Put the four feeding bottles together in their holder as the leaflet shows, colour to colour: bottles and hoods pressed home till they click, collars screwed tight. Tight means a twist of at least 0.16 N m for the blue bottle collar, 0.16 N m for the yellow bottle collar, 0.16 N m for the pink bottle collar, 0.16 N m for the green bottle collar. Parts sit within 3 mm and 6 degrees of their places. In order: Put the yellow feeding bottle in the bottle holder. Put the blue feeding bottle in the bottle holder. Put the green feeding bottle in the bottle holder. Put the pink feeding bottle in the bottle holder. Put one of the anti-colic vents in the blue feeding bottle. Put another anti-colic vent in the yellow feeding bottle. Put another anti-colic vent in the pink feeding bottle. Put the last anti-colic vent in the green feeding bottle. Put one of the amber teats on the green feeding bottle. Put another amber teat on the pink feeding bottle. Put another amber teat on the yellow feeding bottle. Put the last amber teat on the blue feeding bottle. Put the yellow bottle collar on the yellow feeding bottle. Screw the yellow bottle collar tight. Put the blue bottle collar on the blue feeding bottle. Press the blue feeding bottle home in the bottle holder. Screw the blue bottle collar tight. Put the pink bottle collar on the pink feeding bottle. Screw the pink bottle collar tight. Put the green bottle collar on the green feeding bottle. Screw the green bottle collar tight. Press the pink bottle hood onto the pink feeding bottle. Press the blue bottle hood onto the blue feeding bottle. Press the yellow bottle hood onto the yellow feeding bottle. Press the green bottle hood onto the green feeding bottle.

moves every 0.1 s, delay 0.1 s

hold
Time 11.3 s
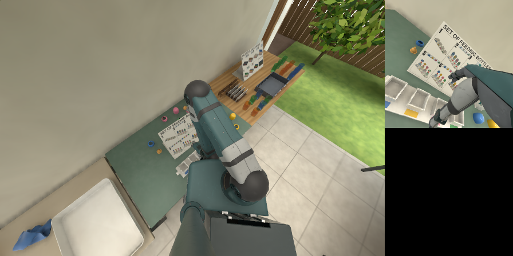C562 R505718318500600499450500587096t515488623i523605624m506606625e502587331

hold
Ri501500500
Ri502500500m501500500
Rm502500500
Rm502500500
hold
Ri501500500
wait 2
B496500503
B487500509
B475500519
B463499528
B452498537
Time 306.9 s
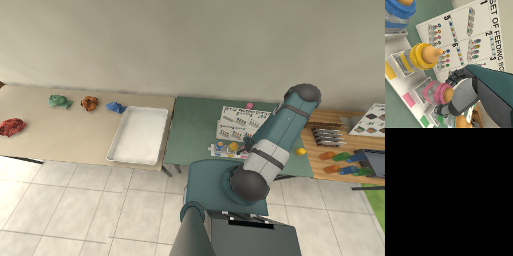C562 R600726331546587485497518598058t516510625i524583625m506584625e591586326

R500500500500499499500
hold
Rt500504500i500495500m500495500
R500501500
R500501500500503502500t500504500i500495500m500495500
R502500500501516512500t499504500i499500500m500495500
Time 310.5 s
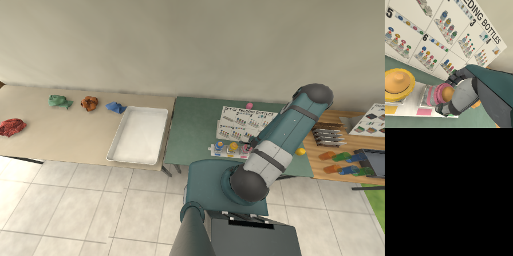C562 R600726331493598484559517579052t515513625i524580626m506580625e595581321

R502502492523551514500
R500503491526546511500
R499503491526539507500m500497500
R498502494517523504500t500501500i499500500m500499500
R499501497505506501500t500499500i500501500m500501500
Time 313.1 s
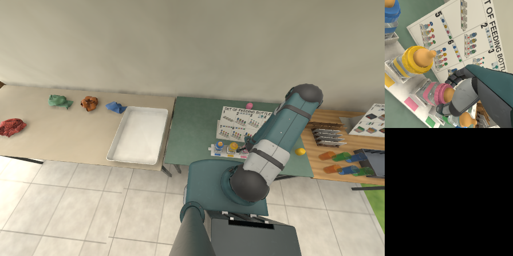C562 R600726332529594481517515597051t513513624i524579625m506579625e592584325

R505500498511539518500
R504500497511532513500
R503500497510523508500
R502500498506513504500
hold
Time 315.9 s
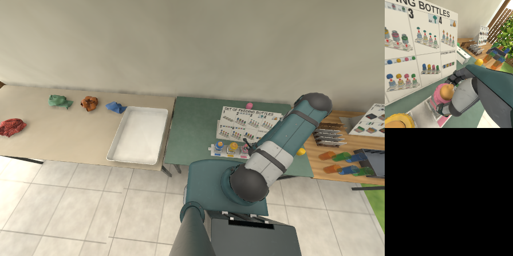C562 R601727331481595526593510534050t514514624i524578625m507579625e601589319

R501501499496495499500t504510500i499496500m499494499
R500500499497496499500t501503500i500499500m500498500
R500499499t499499500i500501500m500501500
Rt499497500i500503500m500503500
R501499499t499495500i500505500m500505500
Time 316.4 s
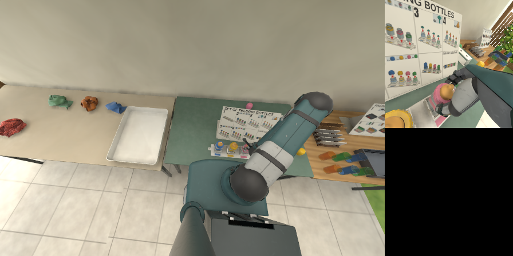C562 R601726331481596522592509539053t515512624i525579625m507580626e600588319

Rt500495500i499507500m500506500
Rt500497500i499504500m500504500
Rt501499500m500501500
hold
Rt500501500
hold
R499500500
R499500501
hold
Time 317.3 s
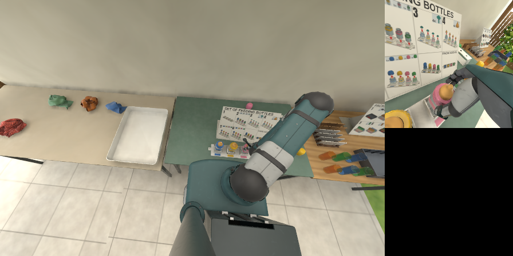C562 R601726330481596522592510538062t515508624i524585626m507586625e600588319

hold
hold
R500488500
R500476500
R499473499
R499477499
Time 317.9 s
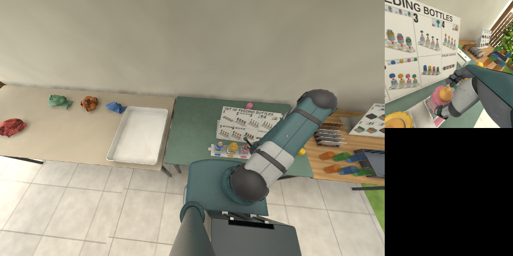C562 R601721331481596522592510539062t515508624i524585626m507586625e599583318

R500487501
R500495501
hold
R500500500
B501500500
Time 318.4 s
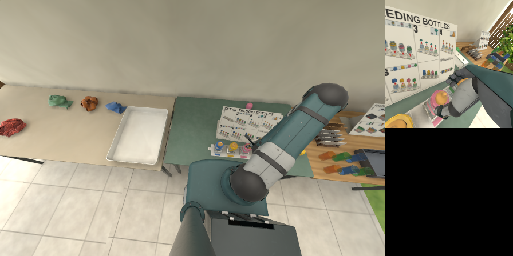C562 R601715330481596522592510539062t515508624i524585625m507586625e597576316

B510500500
B525500500
B540500500
B547500500
B547500500
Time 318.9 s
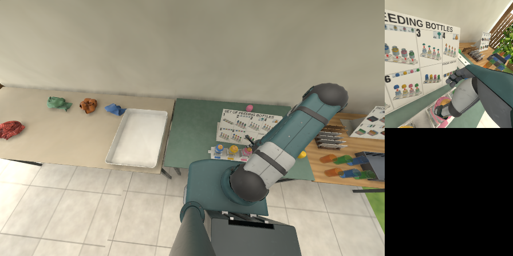C562 R601715331481596522592510539062t515508624i524585625m507586625e597576317

B539500501
B523500501
hold
hold
hold
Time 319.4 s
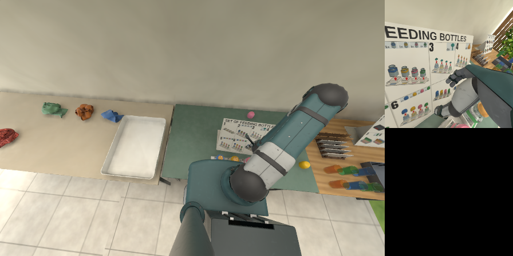C562 R601715330481596521592510539062t515508624i524585625m507586625e597576315

hold
hold
hold
hold
hold
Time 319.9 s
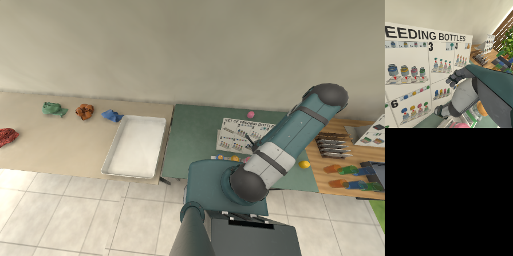C562 R601715330481596522592510539062t515508624i524585625m507586625e597576316

hold
R500490501
R501477501
R502460504499498500500
R505447511497496500500t500506500i500494500m500494500
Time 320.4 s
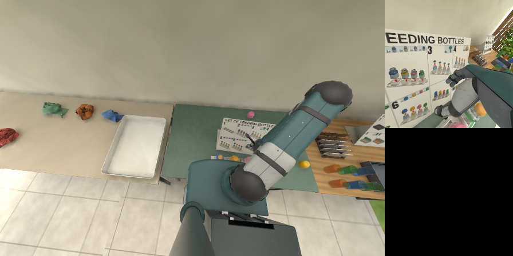C562 R601711331481596522592510539062t515508624i524585625m507586625e595571314

R510442522495493500500t500512500i500488500m500488500
R514445533493489500500t500512500i500488500m500488500
R519458547491484500500t500511500i500488500m500487500
R523472559489480499500t500510500i500494500m500494500
R523489566488476498500i500494500m500494500
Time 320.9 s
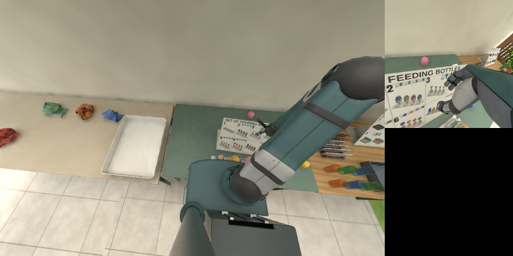C562 R608684344479597509584514552036t515521624i524572626m507572626e579546302

R521502569487472497500t500503500i500496500
R518515567488471496500i500498500
R514525564490471495500t501505499i500496499m499496499
R510538558492472494500t500501500i500499500m500499500
R508549550494474494500
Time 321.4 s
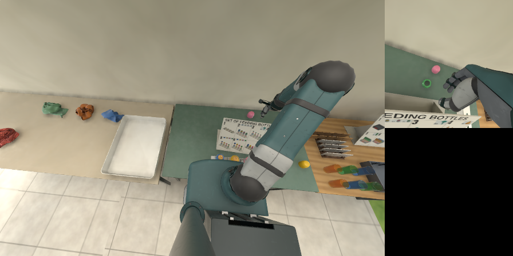C562 R618686378488597478551525582022t515528624i524565625m507565625e581560317

R505559540496479495500m500501500
R503565530497484496500
R501569521498488497500
R501570514500491497500
R500568509501495498500
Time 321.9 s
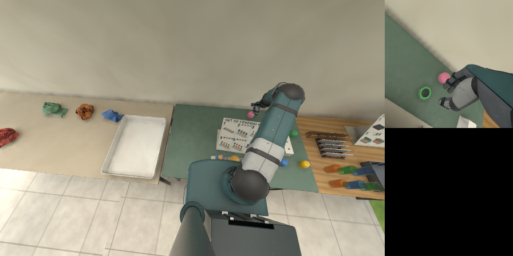C562 R622716397506594467521531593022t515528624i524565626m506565625e585595333

R499563504501497499500
R499550501
R499536499
R500519499
R500507499
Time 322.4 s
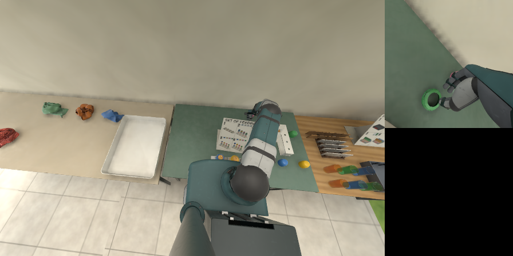C562 R622744400509594467516531594022t515528624i524565626m506565625e585624334

hold
hold
R500507500
R500514501500500500500
R499516500
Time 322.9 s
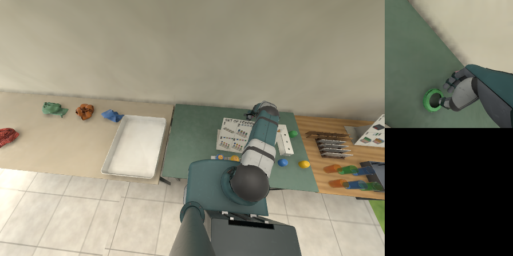C562 R622747400509594468517531594022t515528624i524565626m506565625e584627334

R499513500t500506500i500494500m500495500
R500508500
R500504500i500494500m500495500
Rt500505500i500494500m500495500
Rt500505500i500494500m500495500
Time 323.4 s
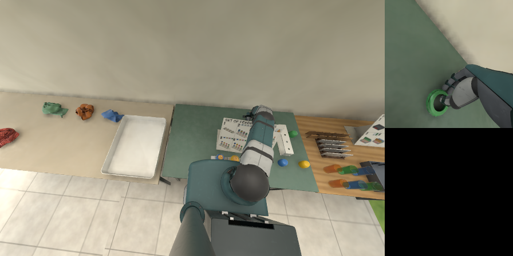C562 R622752400509594468517531594011t515533624i524559626m506560625e583635332

Rt500505500i500493500m500495500
Rt500502500i500497499m500499500
R500501499t501506498i499496498m500499499
Rt501511496i498496497m500497498
hold
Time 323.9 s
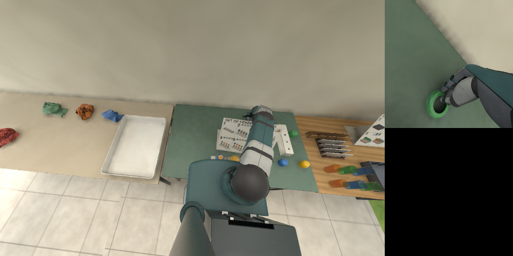C562 R622752400509594468517531594006t515535625i524555626m506556625e583635332

Rt501509497i499495498
Rt502507498i499494498
Rt502506498
R499499500
R497487500
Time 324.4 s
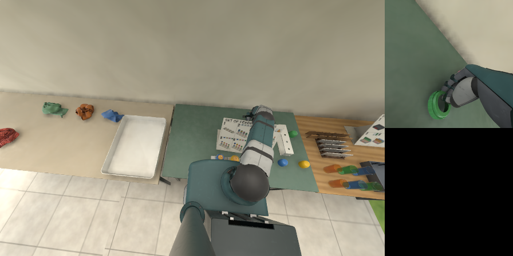C562 R622752400509594468517531594002t514538624i524555626m507556625e583635332

R493474502501499500500
R479463506502498499500
R463461509503496500500
R449464510504494499500
R441471510505493500500
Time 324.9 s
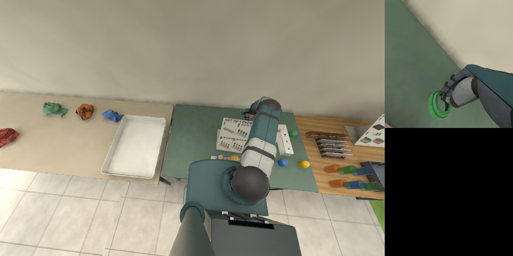C562 R613739402511595471514527595001t515538624i524554625m507556625e581615337

R436477508505493500500
R434482505505492500500
R432485502505491500500
R431487500505491500500
R431490496506491501500
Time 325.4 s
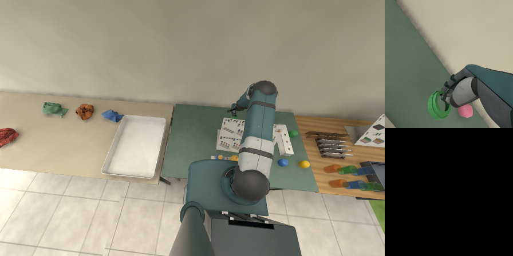C562 R581727405515597483500518598001t515538624i524554625m507556625e564595341

R431494493506490501500
R431499489506490501500
R433505486506490501500
R438515484506490501500
R446526483505491501500
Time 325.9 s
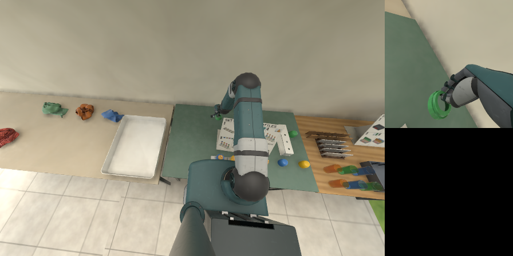C562 R546725401516599497482506598001t515538624i524554625m507556625e545589343

R460537486503493501500i499497499m499496498
R474543491502496501500
R486539495501498501500
R494529498
R498516500
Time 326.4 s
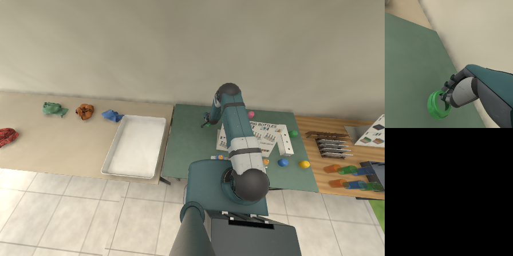C562 R528743395515599504471501596001t515538624i524554625m506555625e535605345

hold
hold
hold
R500505500
R500510500
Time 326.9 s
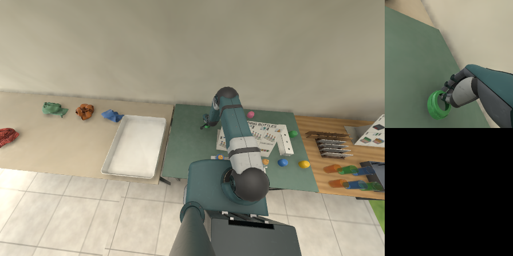C562 R527747396514599504471500596001t515538624i524554625m506555625e534609346

R500512500
R500510500t500504499m500498499
Rt500501500i500499500m500499500
Rt500499500i500501500m500501500
Rt500497500i500504500m500503500
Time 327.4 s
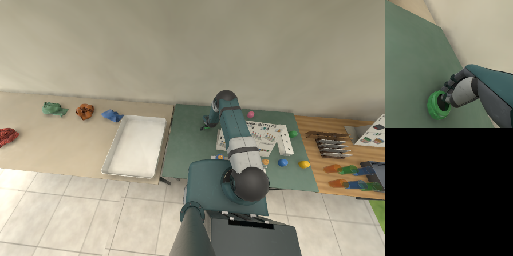C562 R527752395514599504471500596002t515538624i524554626m506555625e534614346

Rt500495500i500505500m500505500
Rt500491500i500510500m500508500
Rt500494500
Ri500505500m500505500
hold
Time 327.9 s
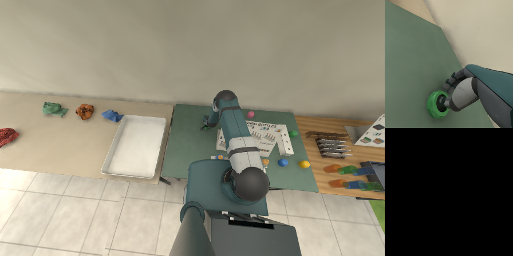C562 R527752395514599504471500596020t515529624i524565625m506564625e534613346

hold
R501489499500501501500
R502479497500503502500t500493501i500506500m500506501
R505478490499511507500t500481501i500518500m500518501
R508485484498518512500t500481500i500518500m500518500
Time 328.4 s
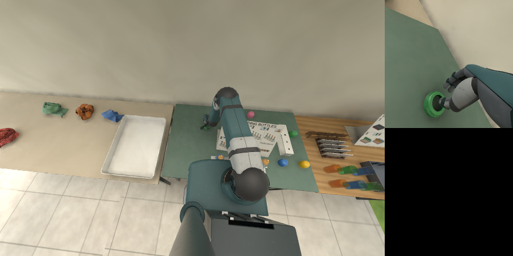C562 R528746394512599504474500597028t515525624i524569626m506569625e534609346

R507499487498516510500
R504510493499509506500i500505500
R502510497
hold
hold
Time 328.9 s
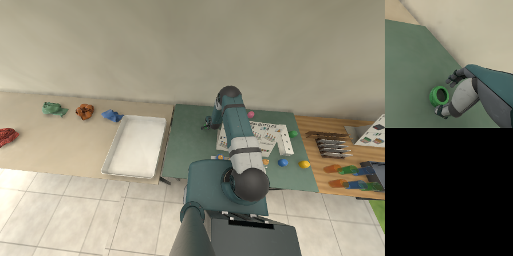C562 R530747389500600500493500600061t515509624i524585626m506585625e537607346

hold
R500507502
R500515503
R500518502
R500515501t500507500i500496500m500495500
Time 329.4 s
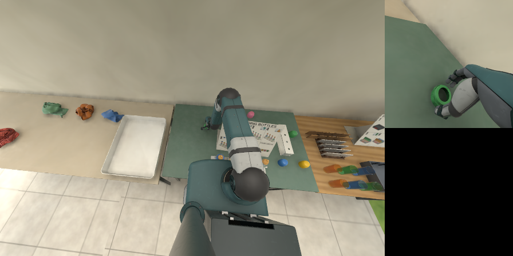C562 R530750390500600500493500600061t515509624i524585626m506585625e537610346

R500509500
R500504500i500496500m500495500
Rt500499500i500495500m501500500
Rt500499500i500495500
Rt501502500i500500499m500499500
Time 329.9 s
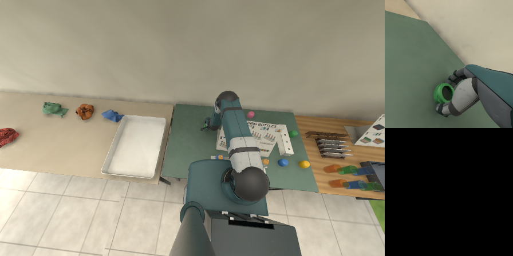C562 R530754390500600500493500600053t515513624i524580626m506581625e537615346

Rt501507500i500500499m500497500
hold
Ri500498501
R500500500i499497500m500497499
hold
hold
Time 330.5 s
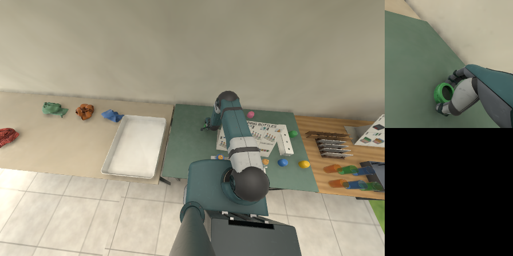C562 R530754390500600500493500600051t515514624i524580626m507581625e537615346

R500484500
R501466500
R502449499
R504440499500501500500
R506434499
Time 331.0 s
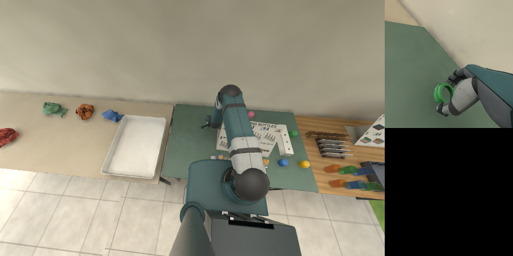C562 R530742390500600501493499600051t515514624i523580625m507580625e537603345

R509433499499502500500
R513434498499503500500
R517435497499504500500
R523437495499505500500
R529440493499507500500
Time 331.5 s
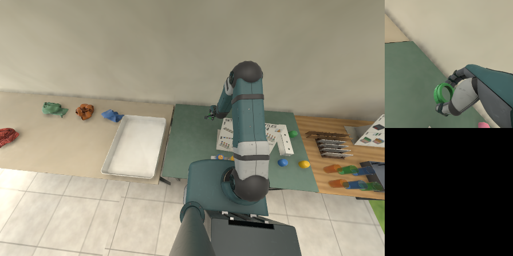C562 R535707389500600501498499600051t515514624i523580625m507580625e541570335

R538446491499509500500
R547454487500510500500t499505499i500498500
R555467482500512500500
R560479477499514500500
R562491472499515500500
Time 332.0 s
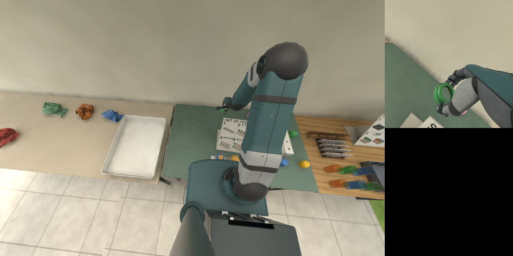C562 R556681384500600501514499599051t514514624i524580625m507580625e551549318

R562500468499516500500
R561505463500516499500
R560506460500516499500
R557508456499517499500
R554509452499517500500
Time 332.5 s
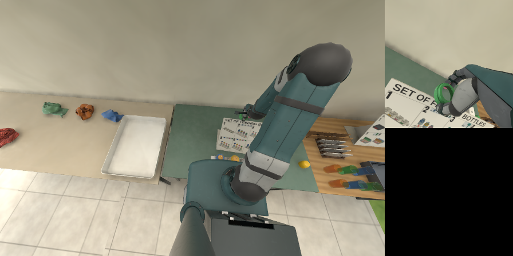C562 R586680367500600501541500591051t514514624i524580625m507580625e565545310

R550511449500517499500
R547512446500517499500
R543515443499518500500
R539517442499518500500
R534520440500517499500
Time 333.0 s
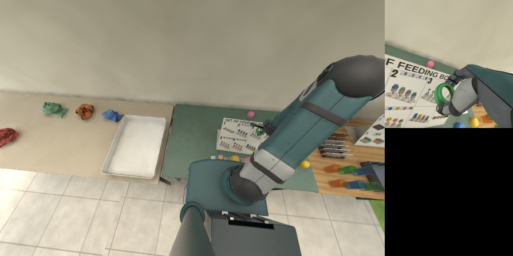C562 R607685344500600501565500576051t514514624i524580625m507580625e580547303

R530524439500517499500
R524531440499517499500
R519537443499516500500t501505500i500498500
R514544454499513500500
R509547466500509499500
